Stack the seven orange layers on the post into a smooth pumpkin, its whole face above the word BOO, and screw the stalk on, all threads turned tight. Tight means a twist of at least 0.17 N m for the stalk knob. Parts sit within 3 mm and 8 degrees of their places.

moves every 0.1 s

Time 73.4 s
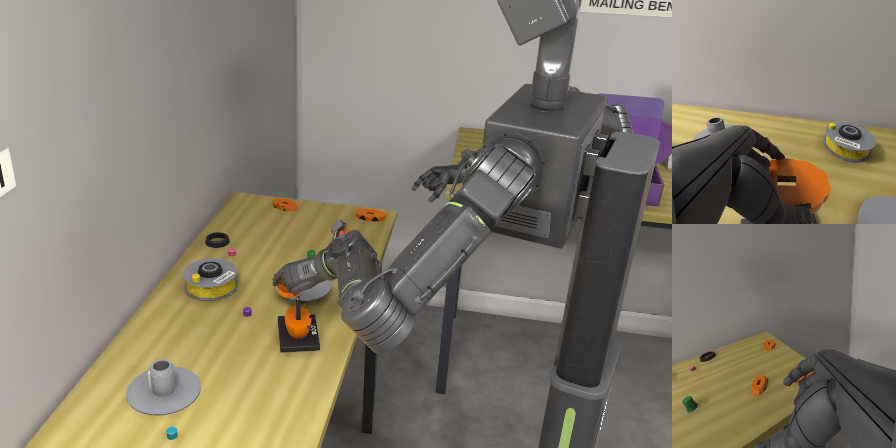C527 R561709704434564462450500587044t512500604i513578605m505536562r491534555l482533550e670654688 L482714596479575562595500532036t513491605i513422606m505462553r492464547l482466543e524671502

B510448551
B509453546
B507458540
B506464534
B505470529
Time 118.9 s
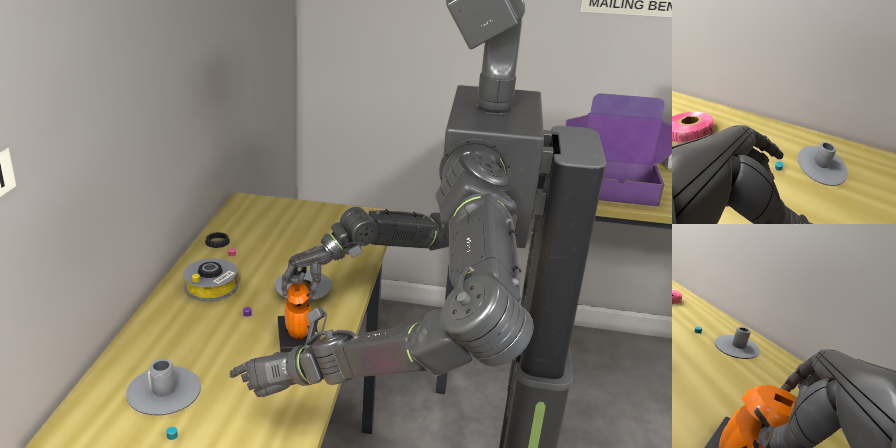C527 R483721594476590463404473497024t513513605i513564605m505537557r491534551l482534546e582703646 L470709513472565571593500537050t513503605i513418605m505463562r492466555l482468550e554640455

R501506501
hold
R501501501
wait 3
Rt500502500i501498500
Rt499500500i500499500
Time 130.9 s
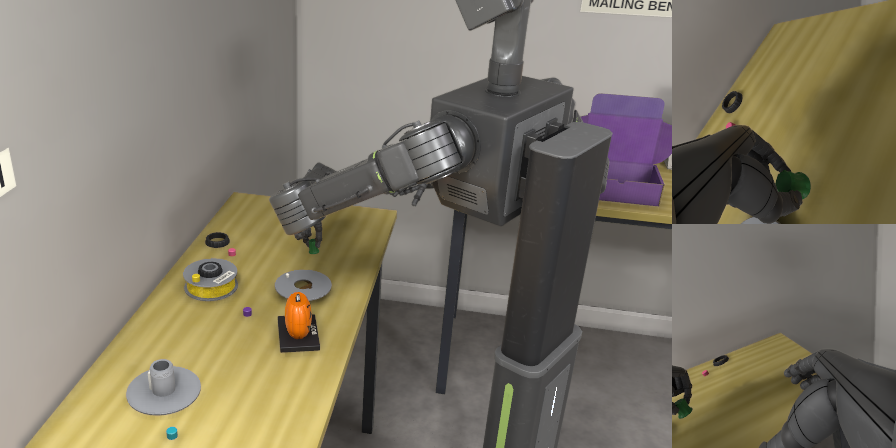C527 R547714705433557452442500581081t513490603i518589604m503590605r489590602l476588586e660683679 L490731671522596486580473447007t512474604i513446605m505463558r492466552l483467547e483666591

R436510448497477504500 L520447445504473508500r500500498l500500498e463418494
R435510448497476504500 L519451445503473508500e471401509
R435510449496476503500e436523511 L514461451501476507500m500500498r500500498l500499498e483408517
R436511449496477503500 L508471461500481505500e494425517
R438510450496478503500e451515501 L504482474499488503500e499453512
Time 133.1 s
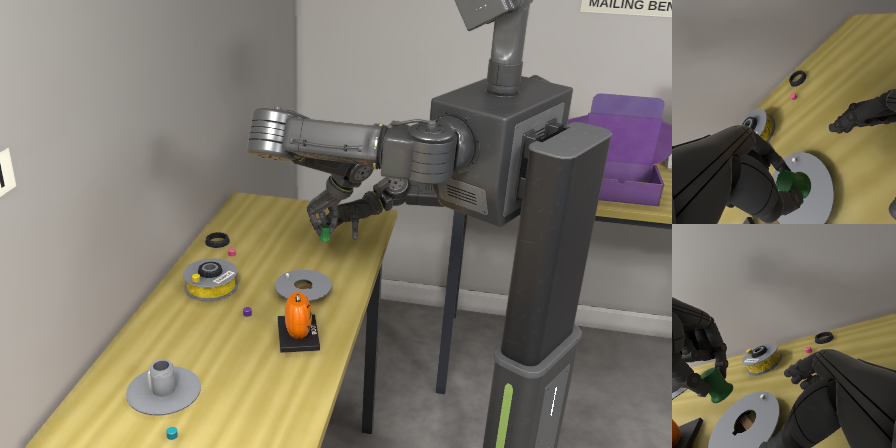C527 R505722668465547419408500539081t513490603i518589604m503590605r489590602l476588586e616696682 L498711650514599497597486479008t513475604i513446605m506462553r491464547l482465542e473629594

B500500503
B500500513
B500501528
B500501544
B500501557
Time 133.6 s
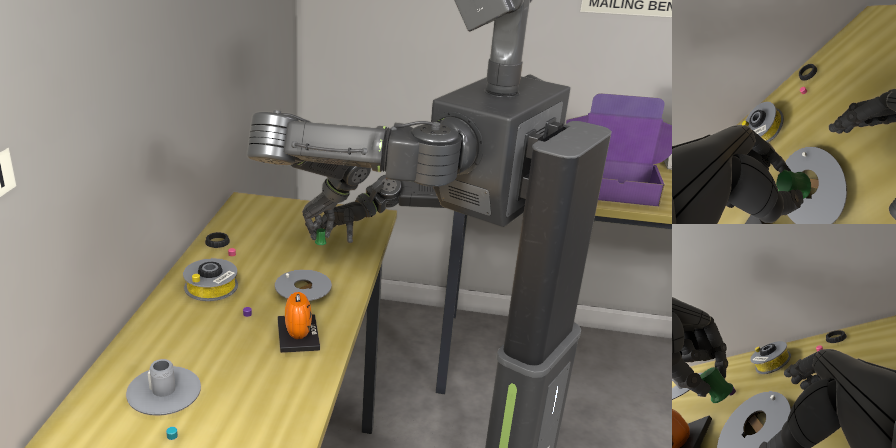C527 R500722661471547417405500533081t513490603i518589604m503590605r489590602l476588586e609696684 L494711643514599498598486486008t514475604i513446605m506462553r491464547l482465542e474629585

B500501566
B500501573
B500501576
B500501577
B500501574
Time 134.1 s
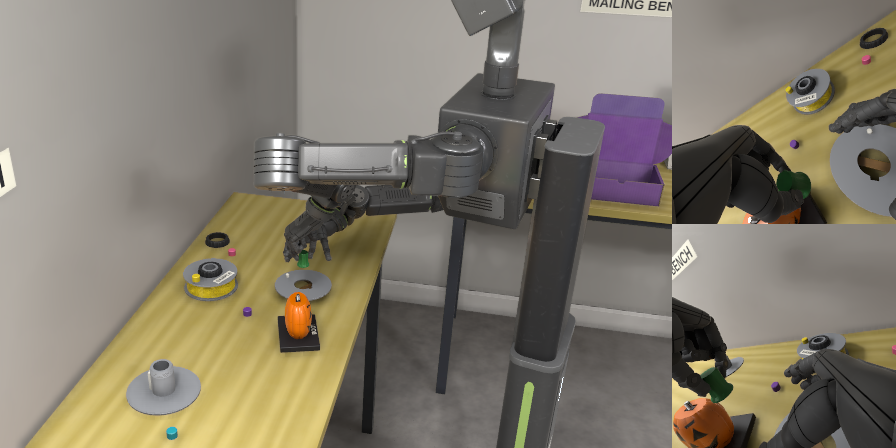C527 R487722634493547412400500507081t513490603i518589604m503590605r489590602l476588586e587696684 L485711616514599502598486511008t514475604i513446605m506462553r491464547l482465542e480629554

B500501567
B500501558
B500501545
B500501532
B500501516
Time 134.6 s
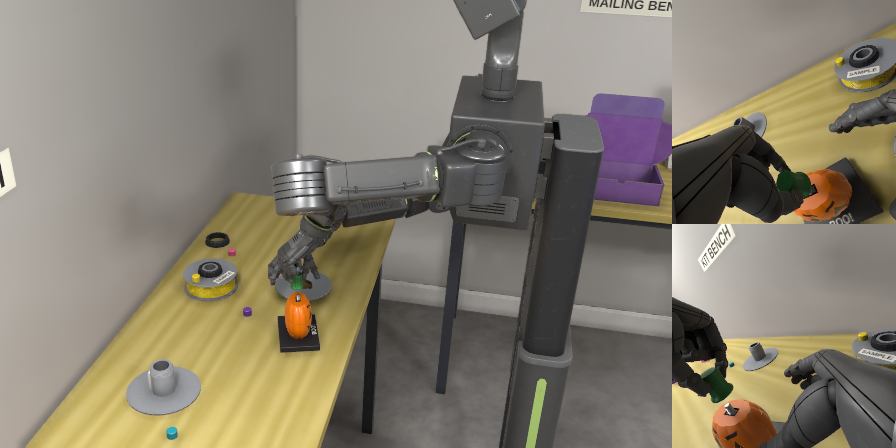C527 R481722613510547413401500488081t513490603i518589604m503590605r489590602l476588586e570696681 L483711594513599505594486530008t514475604i513446605m506462553r491464547l482465542e490629533

hold
hold
L502504504498501498500 B500500500
L503508506497501497500e497498514
L503508505497501497500
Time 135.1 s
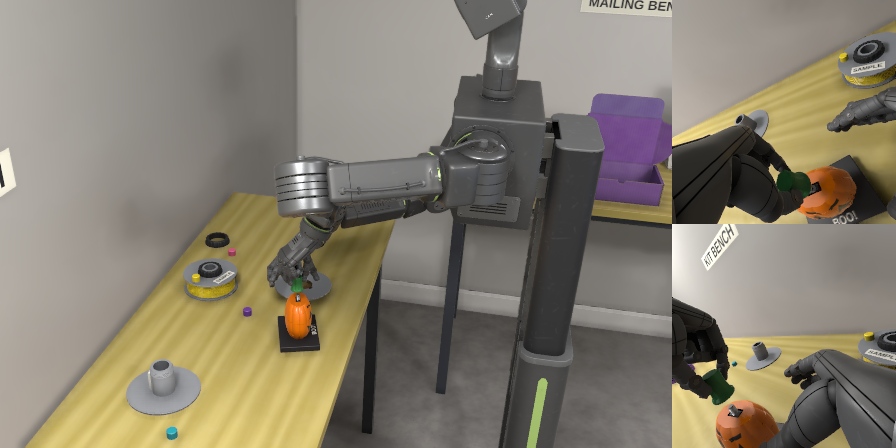C527 R481722612511547413401500487081t513490603i518589604m503590605r489590602l476588586e569697680 L484712594515599503594485531008t514475604i513446605m506462553r491464547l482465542e491629533

hold
L501501501
hold
hold
R502505494t500502501i500497501m500497500r500497500l500498501 L501502500500497500500
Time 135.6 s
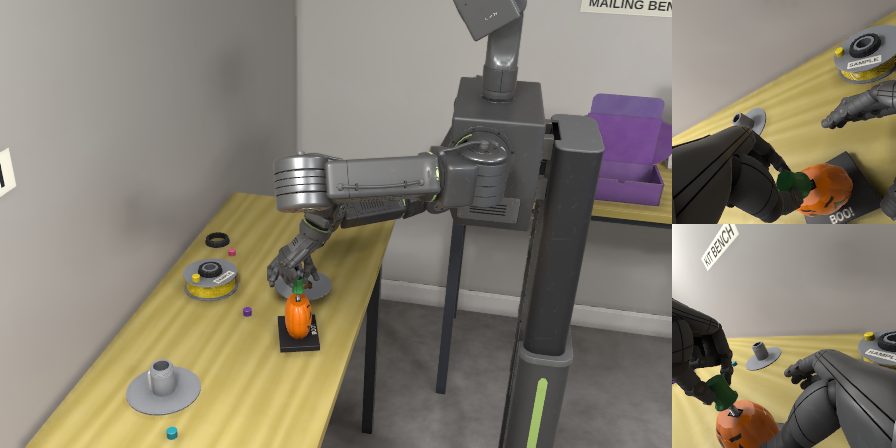C527 R481722612511547413401500487081t513490603i518589604m503590605r489590602l476588586e569697680 L484713594516599502594484530008t514475604i513446605m506462553r491464547l482465542e490629536

R503512489t500504501i500495501m500495500r500495500l500497502 L501504499500495500500e500500506
R504521483t500504501r500495500 L501507499500494499500e498497509
R505526479500501500500t500505501i500495500m500495500r500495500 L501509499e498495510
R505528476m500495500r500496500l500497502 L501510500e498496511
R505525474l500497502 L501509500e498497508
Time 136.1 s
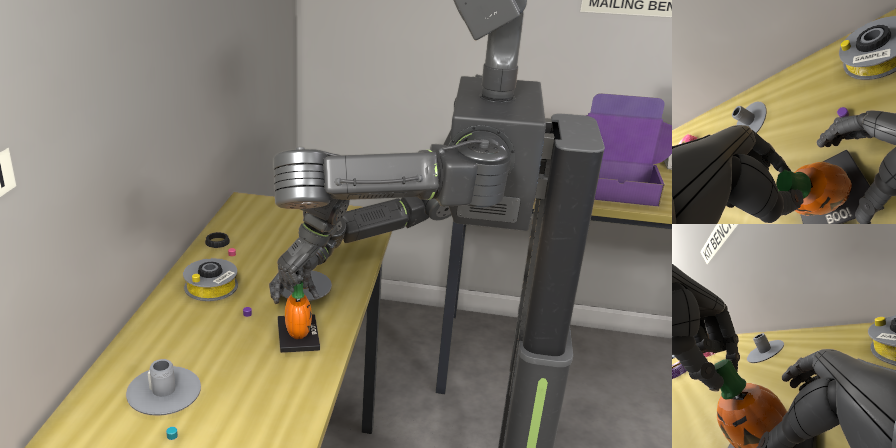C527 R482730605511547412401500488074t513495605i517581605m503582605r489582602l476584588e569699675 L484716594517598503592483536008t514475604i513446605m506462553r491464547l482465542e490628539

R504520474i500499500 L501506500e499498506
R504513475 L501503499e500499503
R504508477t500502499
R503504480t500501500i500498500m500499500
R503502486t500500499i501500500m501500500
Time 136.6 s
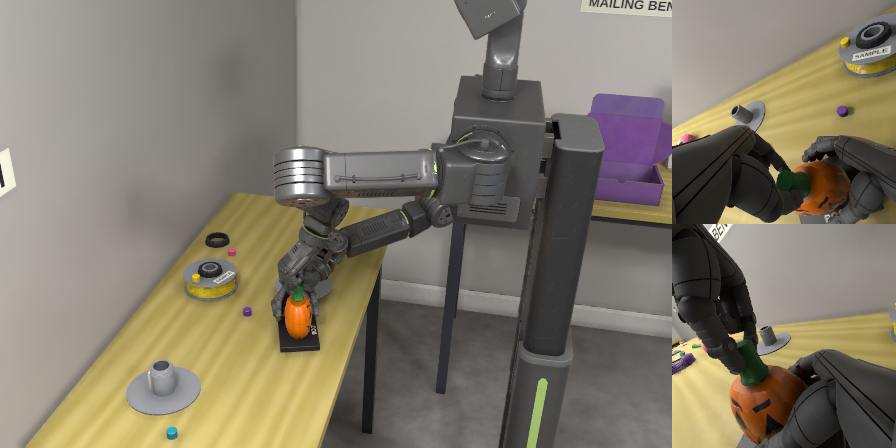C527 R484735596510547412401500488070t513498605i517580605m503580605r489581602l477581590e569700668 L484718594517598503592483536008t514475604i513446605m506462553r491464547l482465542e490627540

Rt500500499m500501500
Rt500501500i500501500m500501500
hold
R501499499
hold
Rt500502500i500497500m500497500r500497500l500497501 L501500500500501501500t502483494i502517494l500500501
Rt500504500i500495500m500495500r500495500l500495502 L501500500500507501500t503474489i504526488
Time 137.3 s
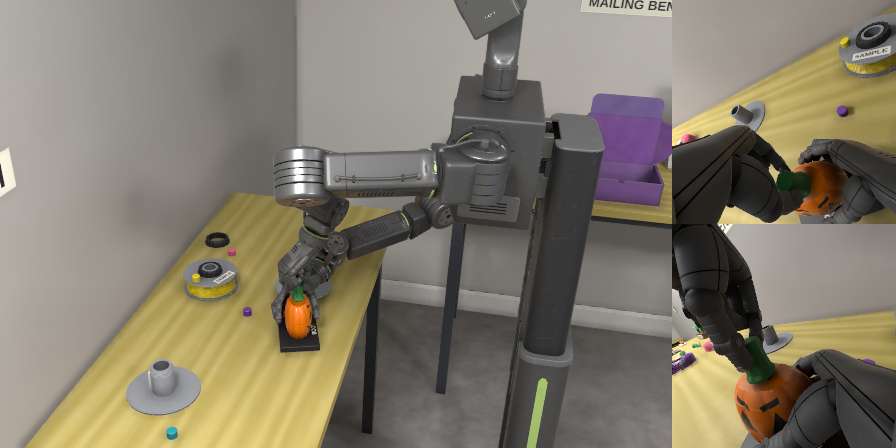C527 R484735594510547413401500488069t513499605i518580605m503581605r489581602l477580590e569701667 L484718594517598503592483536008t514474604i513446605m506462553r491464547l482465542e490627540

Ri500495500r500495500l500495502 L501500500500515500500t503471487i505529486
Rt500503500i500495500m500495500r500495500l500495501 L501499500501528500500e501490489
Rt500503500i500495500m500495500r500495500l500495500 L501499501501541500500e502493479
Rt500503500i500495500m500495500r500495500e499500500 L501499501501556500500e506508461
R501499500t500503500i500495500m500495500r500495500l500497499 L501500502500568500500e511520446
